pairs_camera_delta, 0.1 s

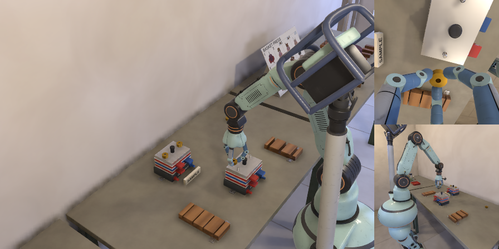R 190 145 1717, 1 83 56, 61 44 -66, 22, tips 0 -15 146, 18 10 146, -18 11 146. Base. Camera 1269, -2 -82 -57

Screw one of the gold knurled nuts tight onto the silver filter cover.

position x=+22 y=-5 z=+8 rotation rx=+0.4 ry=+0.2 rz=-0.3 grip=-15 thumb thumb_x=+0 thumb_y=+12 thumb_z=-6 index index_x=-14 index_y=-8 index_z=-7 middle middle_x=+17 middle_y=-11 middle_z=-9 | base forward=+0 left=+0 turn_left=+0.0
